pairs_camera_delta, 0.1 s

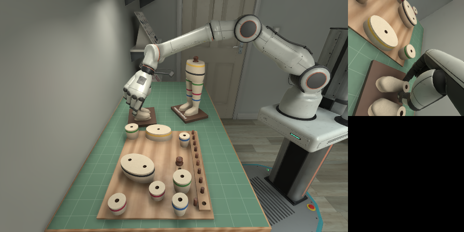R -188 -27 897, -32 73 61, -24 56 -79, 13, tips 21 44 176, 22 92 177, 9 64 89, -15 61 79, -31 59 72. Base. Camera 492, 1 -87 -50

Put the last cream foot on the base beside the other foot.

position x=+1 y=+10 z=+6 rotation rx=+0.2 ry=+0.0 rz=-0.2 grip=-13 thumb thumb_x=+2 thumb_y=+17 thumb_z=-4 index index_x=+2 index_y=-15 index_z=-4 middle middle_x=+0 middle_y=-1 middle_z=+0 ring ring_x=+0 ring_y=+1 ring_z=+0 little little_x=+1 little_y=-1 little_z=+1 | base forward=+0 left=+0 turn_left=+0.0
